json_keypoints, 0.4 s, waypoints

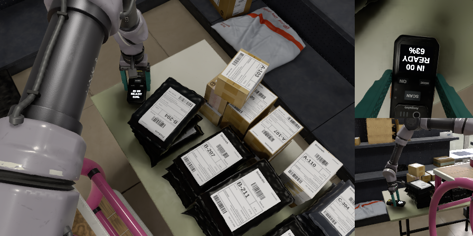R 646 315 42, -10 -11 -99, -74 67 0, 64. Camera 380 -171 901, 31 32 -90, 76 -65 2
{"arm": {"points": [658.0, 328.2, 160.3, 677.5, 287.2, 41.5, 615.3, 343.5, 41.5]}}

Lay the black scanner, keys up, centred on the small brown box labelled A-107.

{"arm": {"points": [667.3, 309.2, 319.1, 674.3, 269.1, 200.3, 631.8, 329.4, 200.4]}}
